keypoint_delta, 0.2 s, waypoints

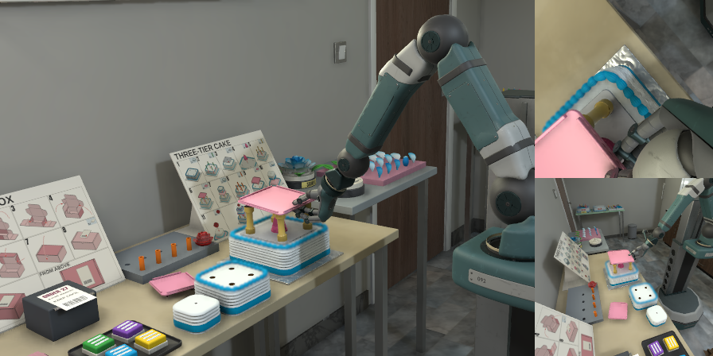R 56 488 1575, -78 17 60, 22 98 1, 0, tips 15 38 124, 23 53 125, 6 52 125. Base. Camera 1413, -1 25 97, 100 5 0

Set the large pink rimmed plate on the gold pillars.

R501500498501499501501499501t502514495i499490496m499494497 B500500500
